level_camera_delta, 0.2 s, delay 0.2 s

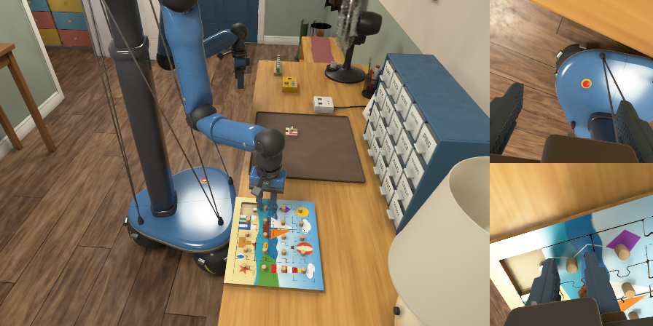R 65 712 662, 0 100 0, 98 0 -19, 28. L -23 697 1433, 0 100 0, 13 0 -99, 94. Base. Camera 750, 0 64 77, 100 0 0

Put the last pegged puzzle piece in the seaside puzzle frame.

R517488558 L500500500 B500500500
